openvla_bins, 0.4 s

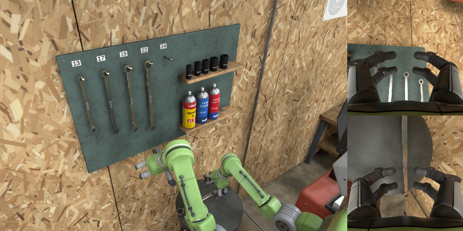R 201 383 1263, -23 67 71, -51 -70 49, 33, tips 18 -25 131, 18 24 130, -18 24 130, -18 -24 130. L -95 193 924, -45 30 84, -78 33 -53, 33, tips 19 24 131, 18 -25 130, -18 -24 130, -18 24 130. Camera 1885, -1 -84 -54

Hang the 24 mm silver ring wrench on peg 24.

114 150 156 99 145 105 67 128 128 128 128 128 128 128 128 128 128 128 128 128 128 128 128 128 128 67 128 128 128 128 128 128 128 128 128 128 128 128
